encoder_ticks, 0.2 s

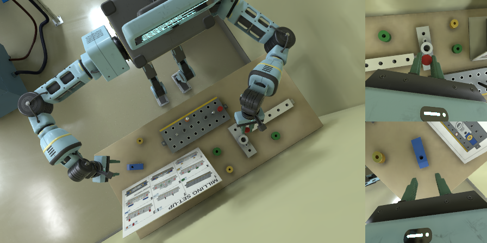R joints 64 91 -43 100 -71 69 -52, 443 -489 49, 23 35 -91, 84 -54 0, 46. L joints 107 30 -71 98 -116 86 44, 604 105 121, 44 -15 -88, -33 -94 0, 23. Torso joints 413. Base. Camera 558 -179 1199, -12 6 -99, 52 86 -2
2780,3079,1555,3187,1241,2831,1457,46,3264,2391,1243,3162,728,3023,2549,23,413,0,0,2048

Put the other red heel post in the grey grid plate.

2779,3079,1554,3186,1242,2830,1457,46,3293,2329,1237,3131,766,3014,2491,0,413,0,0,2048
